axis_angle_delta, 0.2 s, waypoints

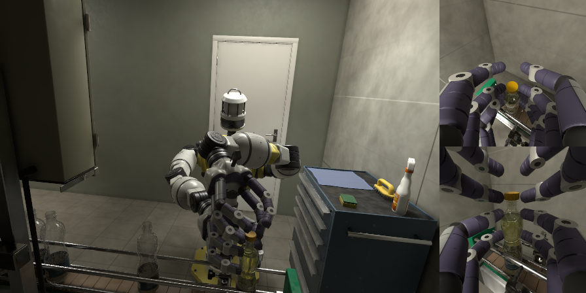R 1080 377 170, 68 73 -2, 73 -68 0, 35, tips 30 -32 233, 29 29 233, -29 31 233, -29 -33 233. L 1089 386 268, 63 63 -45, 71 -70 1, 33, tips 29 29 235, 29 -29 235, -29 -29 235, -29 29 235. Camera 1650 486 632, -91 -33 -25, -36 93 6

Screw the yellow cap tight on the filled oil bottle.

right position: 0.0 0.0 -0.4; rotation: 0.69 0.65 -0.32 0.3; gripper: 2.0; thumb: -0.1 1.5 -0.5; index: 0.2 -2.3 -0.8; middle: 0.2 -2.9 -1.2; ring: 0.2 3.1 -1.1
left position: 0.0 0.0 0.0; rotation: 0.56 -0.30 0.77 1.4; gripper: 0.0; thumb: 0.0 -1.7 -0.6; index: 0.0 2.5 -0.9; middle: 0.0 2.5 -0.9; ring: 0.0 -2.4 -0.9
